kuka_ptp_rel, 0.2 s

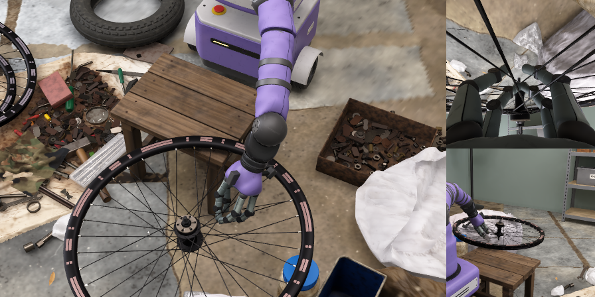R joints -38 86 -31 31 6 47 -26, 771 299 302, 47 -18 -87, 46 89 7, 18, tips 18 -24 145, 18 10 145, -18 6 149, -18 -5 149. Torso joints 80. Camera 1552 693 1642, -56 -29 -78, -46 89 0

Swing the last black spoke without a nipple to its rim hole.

PTP_REL {A1 0.58, A2 -0.08, A3 0.69, A4 -0.46, A5 0.34, A6 0.71, A7 -0.83}
GRIP(1.9)
SET_thumb({thumb_x 0.0, thumb_y 1.4, thumb_z 0.0})
SET_index({index_x 0.0, index_y -2.2, index_z -1.0})
